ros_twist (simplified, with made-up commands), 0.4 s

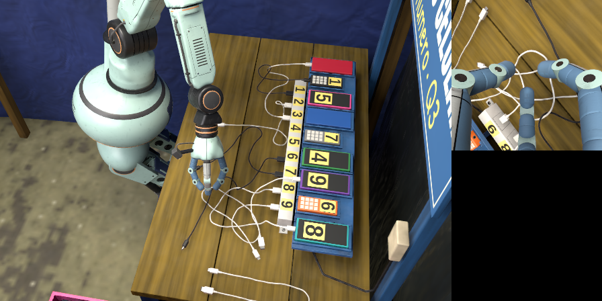R 133 -469 114, -7 -53 -84, 12 83 -54, 29, tips 0 -23 146, 20 11 146, -19 12 147. Base. Camera 81 -1226 1232, 8 61 -78, 99 -15 -1

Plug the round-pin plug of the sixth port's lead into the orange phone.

twist: {linear: {x: -0.112, y: -0.112, z: -0.078}, angular: {x: -0.32, y: 0.14, z: -0.73}}
gripper: {position: 0.029}
thumb: {thumb_x: 0.000, thumb_y: 0.000, thumb_z: 0.000}
index: {index_x: 0.000, index_y: 0.000, index_z: 0.000}
middle: {middle_x: 0.000, middle_y: 0.000, middle_z: 0.000}
cmd_vel: {linear: {x: 0.000, y: 0.000}, angular: {z: 0.000}}
